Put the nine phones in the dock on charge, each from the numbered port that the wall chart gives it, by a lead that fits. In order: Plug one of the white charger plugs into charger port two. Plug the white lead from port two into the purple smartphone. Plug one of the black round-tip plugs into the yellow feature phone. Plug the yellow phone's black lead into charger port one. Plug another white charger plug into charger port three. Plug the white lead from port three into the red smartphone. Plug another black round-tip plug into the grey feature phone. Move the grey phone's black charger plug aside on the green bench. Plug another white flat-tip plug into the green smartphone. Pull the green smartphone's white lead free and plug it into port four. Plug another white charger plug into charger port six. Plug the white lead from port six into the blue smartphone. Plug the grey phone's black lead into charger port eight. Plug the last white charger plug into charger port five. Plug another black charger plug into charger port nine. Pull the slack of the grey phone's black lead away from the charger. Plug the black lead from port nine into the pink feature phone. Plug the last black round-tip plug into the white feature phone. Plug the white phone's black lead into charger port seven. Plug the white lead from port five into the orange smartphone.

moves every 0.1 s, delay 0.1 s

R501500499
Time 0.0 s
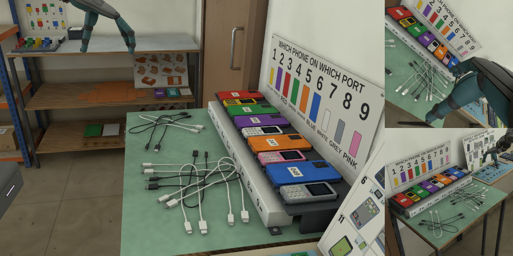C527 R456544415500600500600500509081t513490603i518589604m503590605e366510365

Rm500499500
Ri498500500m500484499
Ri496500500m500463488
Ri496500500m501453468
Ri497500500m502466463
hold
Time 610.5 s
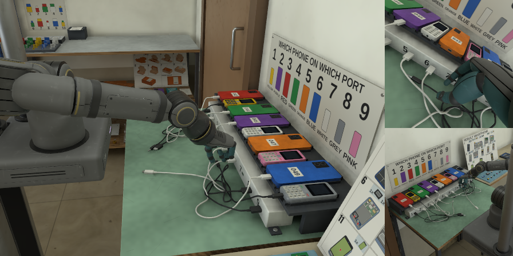C527 R518612416496595530599500515009t513524605i513554605m505537563e424549368

hold
hold
hold
Rt499497500i499505501
Rt499487502i499514502
Rt500476501i499525501
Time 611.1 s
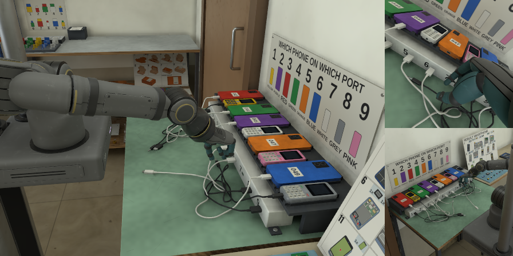C527 R518612416496595530599500515016t512520605i512560607m505537563e424549368

Rt501473499i500523499
Rt501480497i501517497
Rt500487497i501511497
Rt500493498
hold
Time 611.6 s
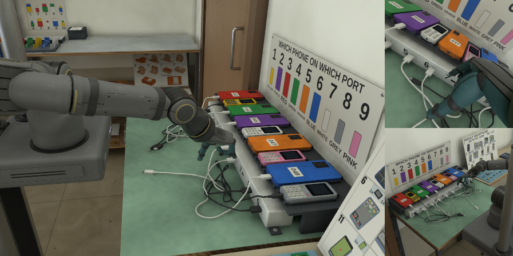C527 R518612416496595530599500515057t513491604i513585605m505537563e424549368

hold
hold
Rt500503501i500499500
Rt500509499i500493500
Rt500513495i500488493
Rt500514488i500489490
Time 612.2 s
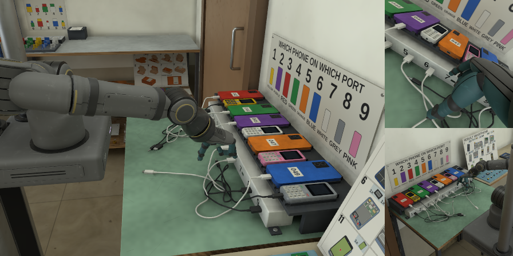C527 R518612416496595530599500515046t513499603i513578604m505537563e424549368

Rt500512488i500491487
Rt500511492i500491492
Rt501510496i501490496
Rt501510499i501491499
Rt501511500i501489500
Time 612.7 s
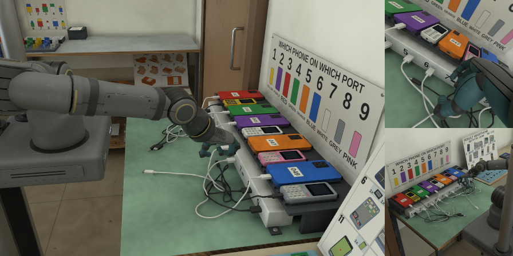C527 R518612416496595530599500515020t514517591i514562592m505537563e424549368

Ri501495500
Ri501495500
Rt500499500
Rt500496499i501495499m500500499
Rt500498499i500498500m499500500
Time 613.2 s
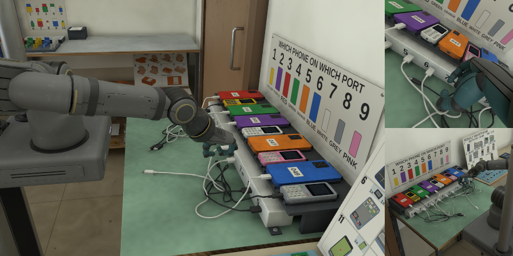C527 R518612416496595530599500515010t514523591i515553592m505537562e424549368

Ri500499500m499500500
Rt500505499i500497499m500500499
Rt500502500i499501500m501500500
R501500500t500502500i500499500
Rt500501501i500502501m500500501
Ri500501500
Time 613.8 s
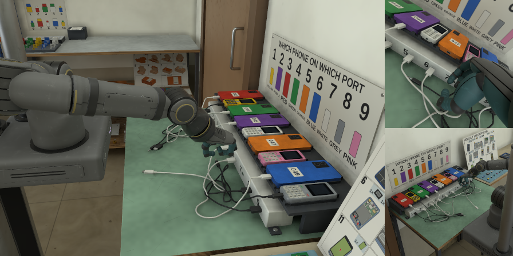C527 R518612416496595530599500515007t514525591i515552592m505537562e424549368

R501500500t500501500
R501501500
R502502500
R502502500501500501500
R503503500
R503504500
R504504500
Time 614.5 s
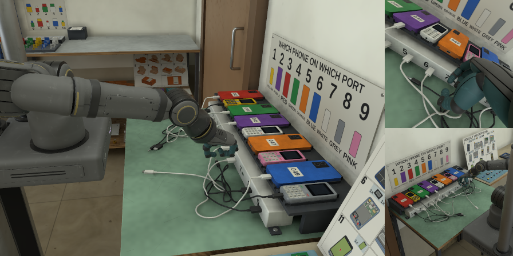C527 R519613416495595531599500515006t514526590i515553591m505537562e425550368

R504505500501499500500
R505506501
R505507501
R505507501501499500500
R505507500
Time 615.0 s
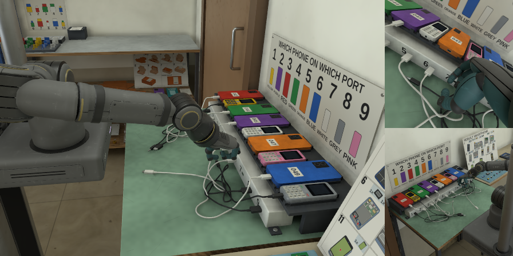C527 R520615417494595532599500516006t514526590i515553591m505537562e427553368

R505506500501500500500
R505506501501500500500
R504505501
R503504500
hold
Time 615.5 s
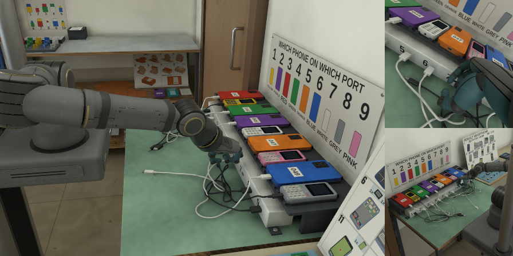C527 R522617417494594533599500517006t514526590i515553591m505537562e428555368

hold
R501501500
hold
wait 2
R500503504
R500507508t500502499i500497499m500500499
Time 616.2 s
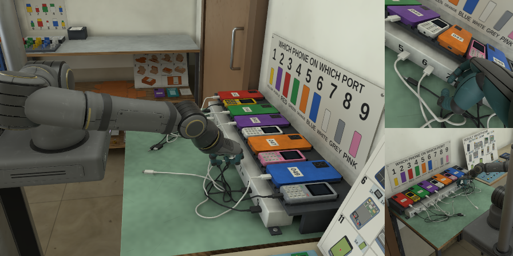C527 R523618417494594533599500517006t514526590i515553591m505537562e429555368

R499510511t500501500i500498500m500500499
R499511510t500502499i500498499
R498513506t500501501i500500501m500500501
R498513502t500501500i500498500m500500501
R498513499t501504498i501495498m500500498
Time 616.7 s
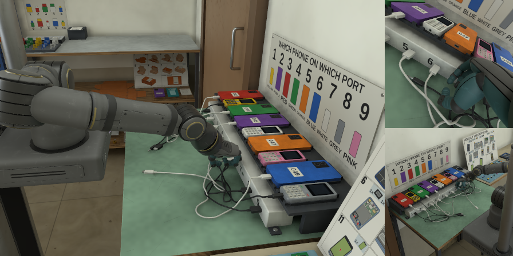C527 R522622420494594533599500517004t514528590i515551591m505536562e431555368

R498513497t500499500i500501500m500500501
R499512497t500499501i500502501m500500501
R500512497
R501511498
R501510498
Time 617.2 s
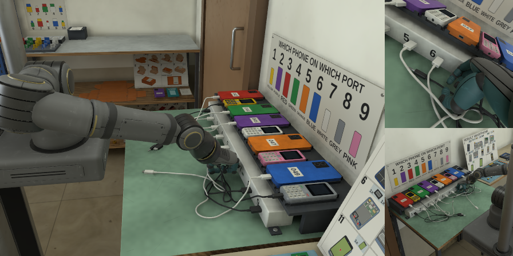C527 R521628419494594533599500517003t515528591i515551592m505536563e431557368

R501507499
hold
hold
Rt500503500i500497500
Rt500505500i500495500
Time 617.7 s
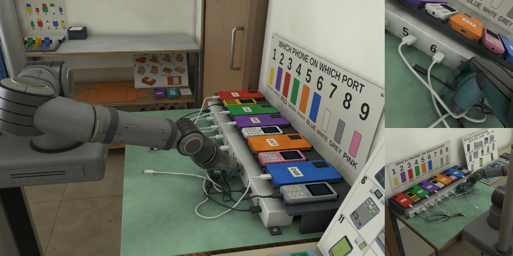C527 R521630418494594533599500517003t515528591i515551592m505536563e431558368

Ri500495500
Rt500504500i501495500
Rt500503500i501495499
Rt500503500i501495499
Rt500504500i501495499
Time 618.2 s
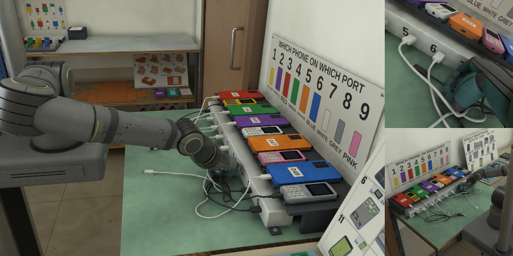C527 R522630418494594533599500517000t515533591i516545592m505536562e431558368

R500501500t500502500i500499500
Rt500503498i500496497m500500499
Rt500506496i501493495m500500497
Rt501509495i502490494
Rm500500497
Rm500500497
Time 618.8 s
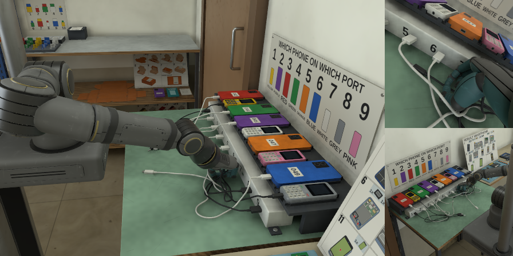C527 R521630418494594533599500517000t515534591i516544592m505536560e431558368

hold
Rm500500497
hold
Rm500500497
R501499499t501510494i502490493
R501496498m500500498
R501493495m500501498
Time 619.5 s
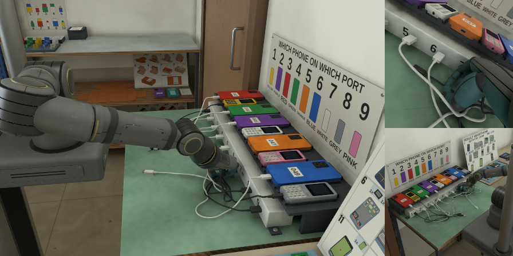C527 R521629418494594533599500517000t515534591i516544592m505537554e431558368

R502490492501500500500t501509495i502491494
R502489489t500506497i501493496
R502489488t500505497i501494496
R502491489
Rm500500501
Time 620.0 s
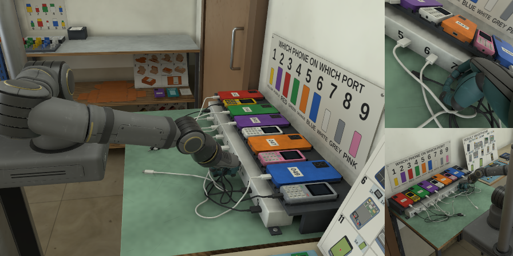C527 R522626415494594534599500517000t515533591i516544593m505538553e429559367

hold
hold
hold
hold
hold
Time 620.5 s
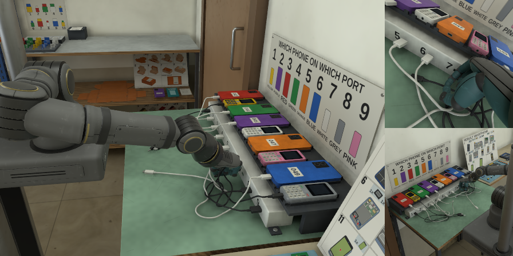C527 R522625413494594534599500517000t515533591i516544592m505537553e428559367

R501496496
R502493491
R503490488
R503490487
R503489487
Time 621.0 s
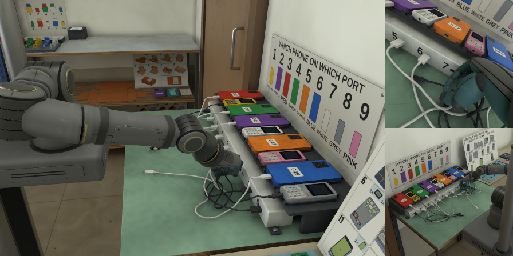C527 R523622411494594534599500517000t515533591i516544592m505537553e427560366

R503489487
R503486488e496504499
R502484488e496504499
R501480491e495502499
R499477492e493497499
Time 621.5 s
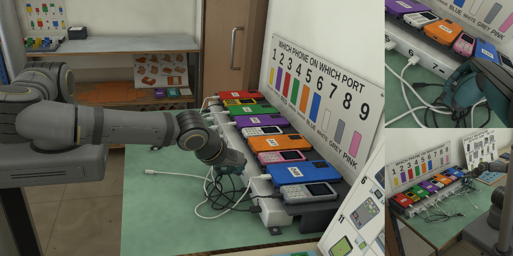C527 R524617406494594534599500517000t515533591i516544592m505537553e425561366

R498476494500501500500e494493500
R496475493e492491500
R490478492500502501500e485492499
R484480490500503500500e480491499
R477486488500504500500
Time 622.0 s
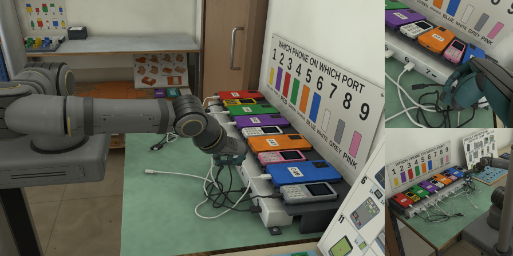C527 R522608402495594534599500515000t515533591i516544592m505537553e421558366

R473490487500504500500
R470496486500505501500
R469499487501505501500
R469504487501504501500
R469507488501504500500
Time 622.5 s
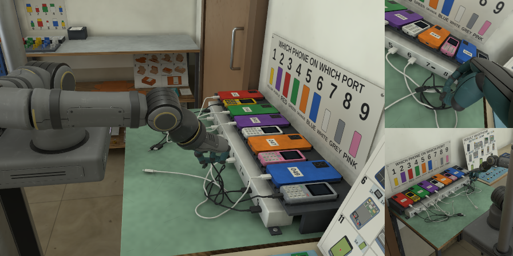C527 R510605397497594535600500508000t515533591i516544592m505537553e407557366

R470510489501504500500
R470512490502504500500e466513505
R471513490502503501500e468520505
R473513491502503501500e470528505
R482509493
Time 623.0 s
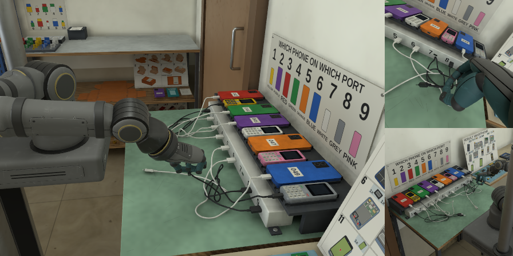C527 R498609392499593537600500503000t515533591i516544592m505537553e393563367

hold
hold
R500501500
hold
hold
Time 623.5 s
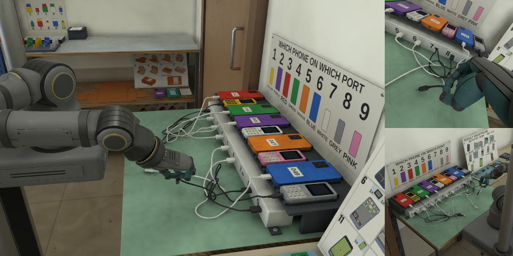C527 R494611391499593537600500502000t515533591i516544592m505537553e390566368

hold
hold
R500507497500503500500
R498513495500506500500
R498519492500507500500
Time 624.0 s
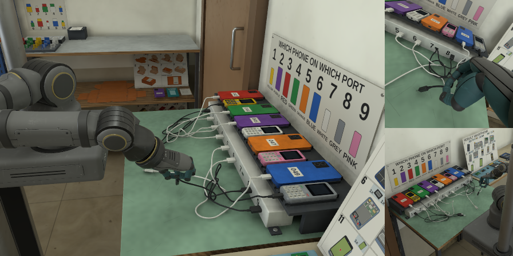C527 R494612391500593538600500500000t515533591i516544592m505537553e390566368

R498520492500507500500
R499519492500506500500
R499518493500506500500
R499517493500505500500
R500517493500504500500
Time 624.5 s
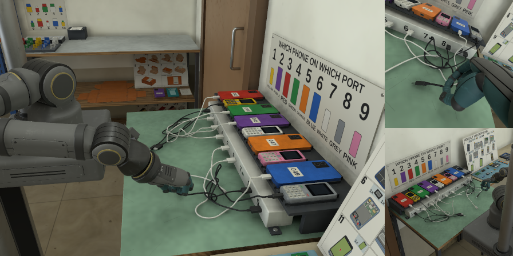C527 R493620387503593538600500491000t515533591i516544592m505537553e388567369

R500517493500504500500
R500517493499504500500
R500517493499504500500
R500516493500503500500i501495497
R500511495500502500500t500500499i500500498m500500502
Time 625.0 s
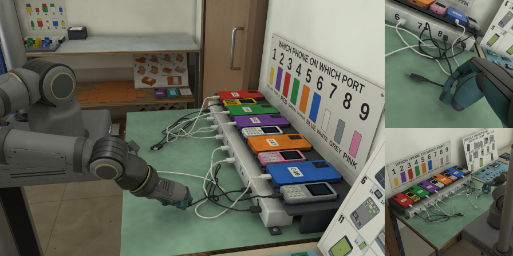C527 R493627384506593537599500485000t515533591i516544592m505537553e388569369

R500506497t499491501i499511499m500498504
Rt499484500i498517499m500499505
Ri498516500
R501500500t500490500m500501505
Rt500496499
